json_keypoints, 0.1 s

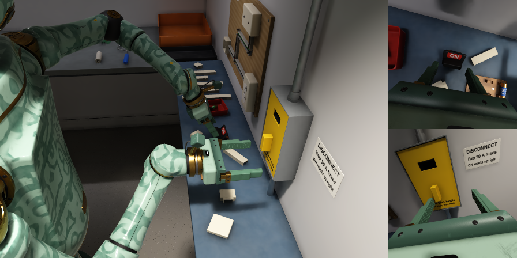R 552 -48 201, 99 -16 0, -16 -99 0, 90. L 569 266 59, 48 -9 -87, -17 -98 0, 66. Base. Camera 275 -526 700, 21 76 -61, 96 -26 1
{"right": {"points": [433.8, -29.3, 201.1, 560.9, 6.3, 201.2, 543.7, -102.4, 200.6]}, "left": {"points": [511.3, 276.1, 164.2, 561.1, 223.7, 59.3, 576.0, 308.0, 59.2]}, "base": [0.0, 0.0, 0.000]}

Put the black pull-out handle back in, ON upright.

{"right": {"points": [418.0, -83.3, 199.2, 545.2, -48.0, 199.6, 527.7, -156.7, 199.1]}, "left": {"points": [519.7, 275.2, 149.5, 569.7, 222.8, 44.7, 584.6, 307.1, 44.6]}, "base": [0.2, 0.0, 0.000]}
